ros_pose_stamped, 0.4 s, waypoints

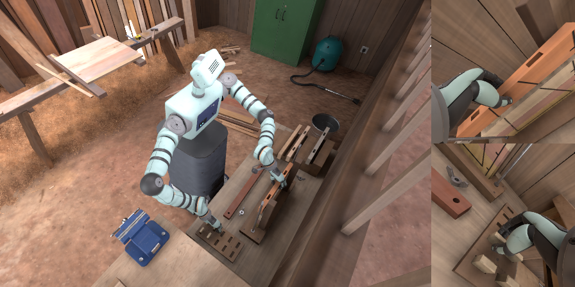R 442 -373 43, 0 0 -100, 100 0 0, 23, tips 12 22 105, 17 57 106, 3 57 106. L 601 -83 245, 5 1 -100, -100 -3 -5, 18, tips 12 -30 105, 17 -60 104, 4 -60 105. Base. Camera 710 -736 1286, -38 51 -77, 80 60 0
right_pose: {position: {x: 0.4420, y: -0.3734, z: 0.0426}, orientation: {x: -0.708, y: -0.706, z: -0.002, w: 0.001}}
right_gripper: {position: 0.0228}
right_thumb: {thumb_x: 0.0123, thumb_y: 0.0215, thumb_z: 0.1049}
right_index: {index_x: 0.0173, index_y: 0.0571, index_z: 0.1055}
right_middle: {middle_x: 0.0033, middle_y: 0.0567, middle_z: 0.1059}
left_pose: {position: {x: 0.6012, y: -0.0833, z: 0.2449}, orientation: {x: -0.718, y: 0.696, z: -0.016, w: 0.021}}
left_gripper: {position: 0.0175}
left_thumb: {thumb_x: 0.0119, thumb_y: -0.0299, thumb_z: 0.1050}
left_index: {index_x: 0.0170, index_y: -0.0597, index_z: 0.1042}
left_middle: {middle_x: 0.0042, middle_y: -0.0603, middle_z: 0.1049}
base: {forward: 0.0000, left: 0.0000, turn_left: 0.000}

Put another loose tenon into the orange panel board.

right_pose: {position: {x: 0.4426, y: -0.3721, z: 0.0438}, orientation: {x: -0.708, y: -0.706, z: -0.002, w: 0.001}}
right_gripper: {position: 0.0232}
right_thumb: {thumb_x: 0.0125, thumb_y: 0.0213, thumb_z: 0.1049}
right_index: {index_x: 0.0172, index_y: 0.0571, index_z: 0.1056}
right_middle: {middle_x: 0.0033, middle_y: 0.0568, middle_z: 0.1059}
left_pose: {position: {x: 0.6009, y: -0.0821, z: 0.2461}, orientation: {x: -0.718, y: 0.696, z: -0.017, w: 0.021}}
left_gripper: {position: 0.0025}
left_thumb: {thumb_x: 0.0122, thumb_y: -0.0427, thumb_z: 0.1007}
left_index: {index_x: 0.0169, index_y: -0.0530, index_z: 0.1027}
left_middle: {middle_x: 0.0044, middle_y: -0.0538, middle_z: 0.1031}
